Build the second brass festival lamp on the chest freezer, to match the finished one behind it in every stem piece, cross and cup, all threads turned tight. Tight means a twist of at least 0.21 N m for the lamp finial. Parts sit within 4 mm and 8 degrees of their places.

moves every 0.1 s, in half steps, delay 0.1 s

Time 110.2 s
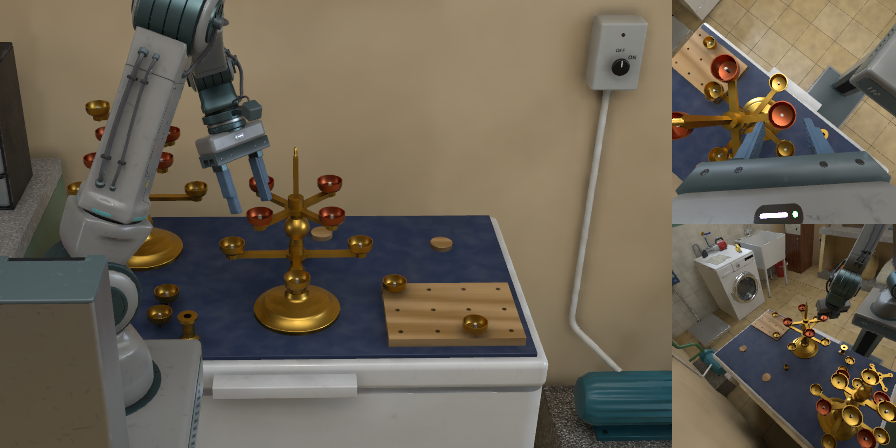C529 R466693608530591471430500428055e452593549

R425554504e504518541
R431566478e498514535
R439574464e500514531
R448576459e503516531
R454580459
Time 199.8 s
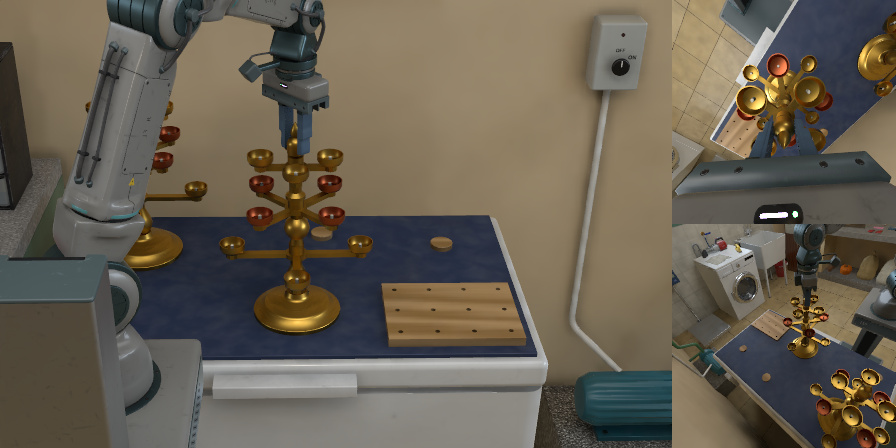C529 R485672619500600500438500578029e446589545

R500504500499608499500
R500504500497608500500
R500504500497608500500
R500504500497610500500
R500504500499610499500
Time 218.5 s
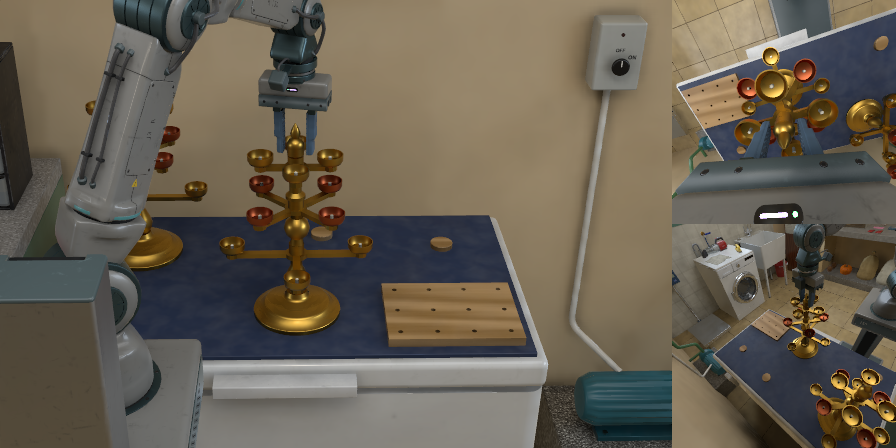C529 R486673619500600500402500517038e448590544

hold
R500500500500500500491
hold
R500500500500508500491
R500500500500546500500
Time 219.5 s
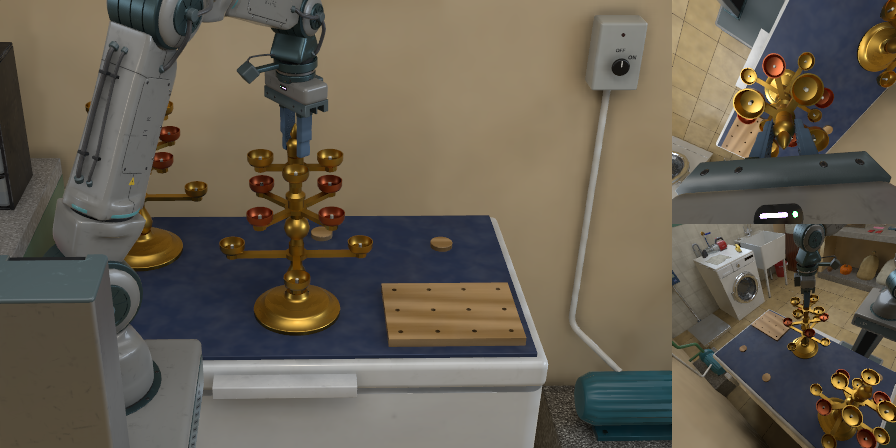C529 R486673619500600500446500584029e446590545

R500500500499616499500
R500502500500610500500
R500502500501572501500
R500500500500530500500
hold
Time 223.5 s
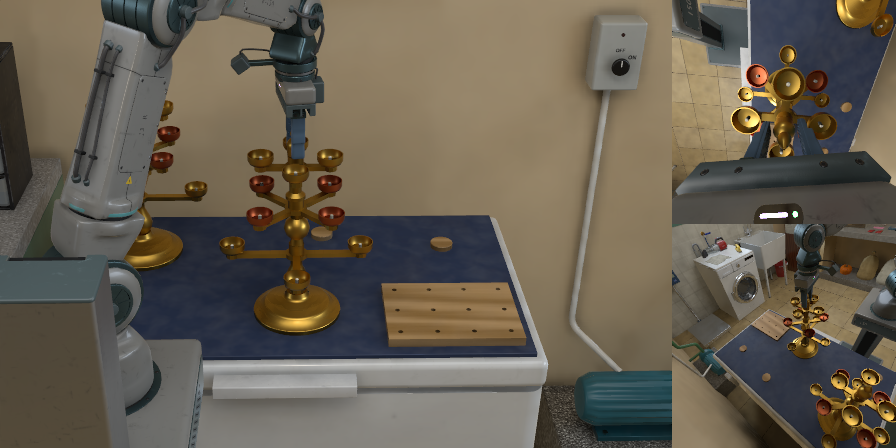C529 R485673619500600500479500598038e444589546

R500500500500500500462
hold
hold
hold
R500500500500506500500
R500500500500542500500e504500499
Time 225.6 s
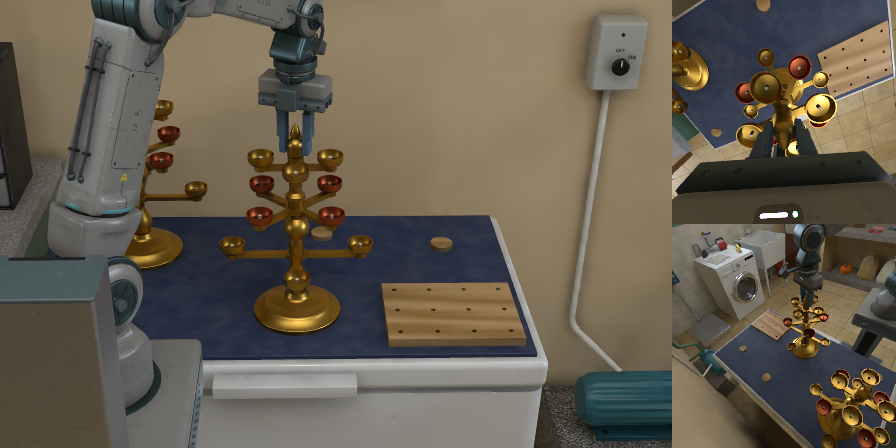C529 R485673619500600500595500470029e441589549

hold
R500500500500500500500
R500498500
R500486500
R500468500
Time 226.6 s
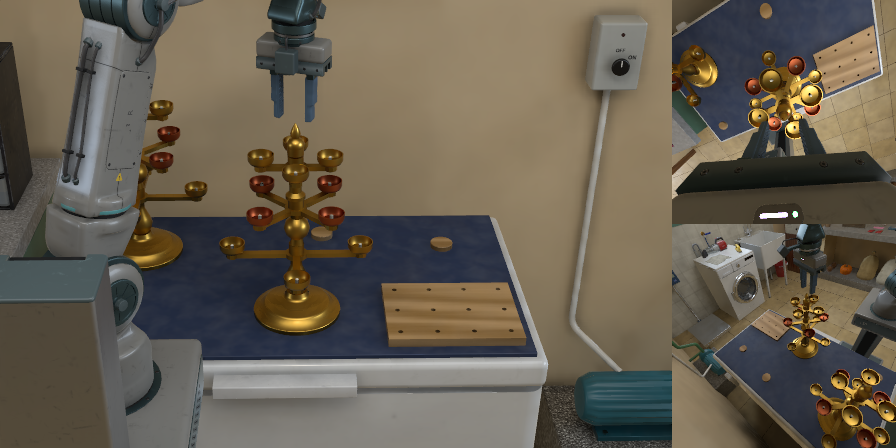C529 R485655618500600500595500470042e438588546

R485450473
R490472482
R496486490
R499496496
hold
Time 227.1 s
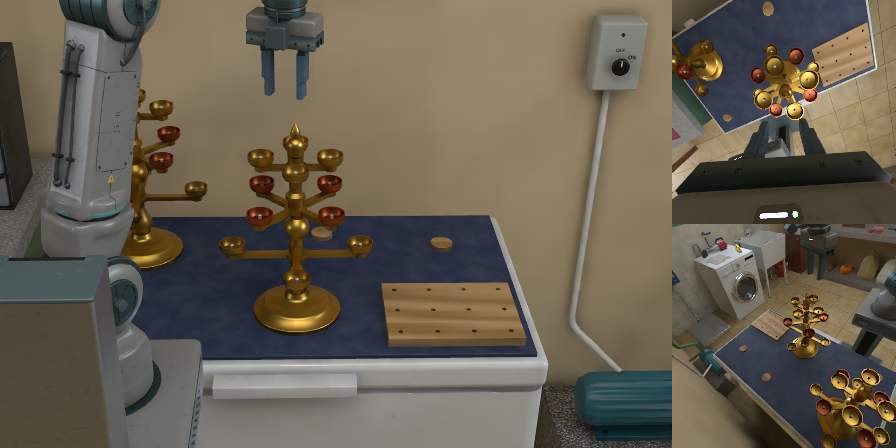C529 R482646613500600500595500470042e433586540

hold
hold
hold
hold
hold
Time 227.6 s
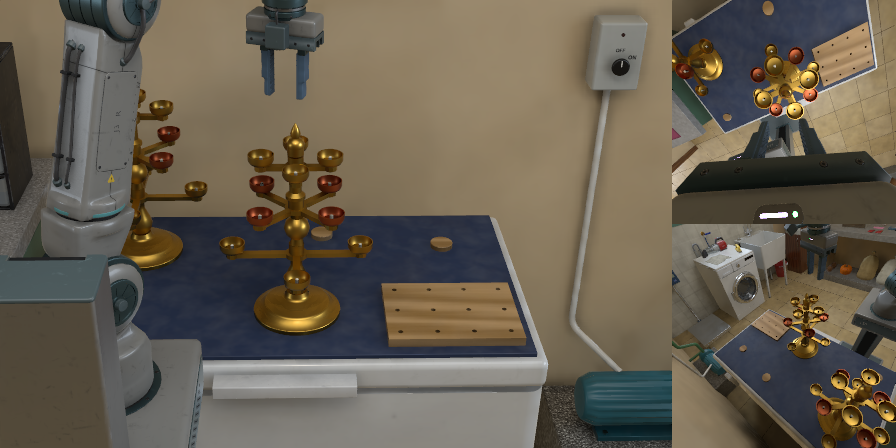C529 R482646613500600500595500470042e433586540

hold
hold
hold
hold
hold
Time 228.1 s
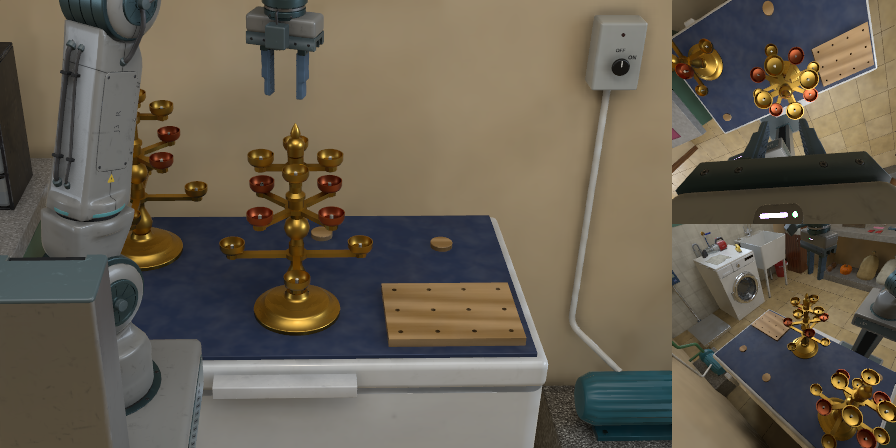C529 R482646613500600500595500470042e433586540

done
